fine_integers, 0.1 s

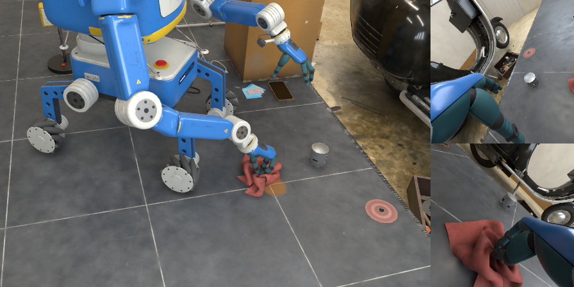R 471 -63 30, 0 0 -100, 88 48 0, 0, tips 16 36 125, 22 51 126, 3 45 124. L 483 200 238, 0 0 -100, -100 0 0, 96, tips 15 12 123, 21 -106 124, 4 -106 125. Base. Camera 646 -1194 1070, -22 74 -64, 94 33 5
47098,-6345,2986,-15975,-27050,-85,0,1638,3616,12475,2169,5128,12597,324,4528,12361,48337,19986,23816,22203,-22202,-11,9600,1515,1196,12310,2122,-10565,12425,408,-10618,12530,0,0,0

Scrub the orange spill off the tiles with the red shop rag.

49504,-9992,2753,-15961,-27053,-49,0,2030,7508,10405,1752,2399,11152,548,3653,11816,48340,19981,23813,22208,-22208,-8,9600,1514,1196,12310,2122,-10565,12425,408,-10618,12530,5,8,4
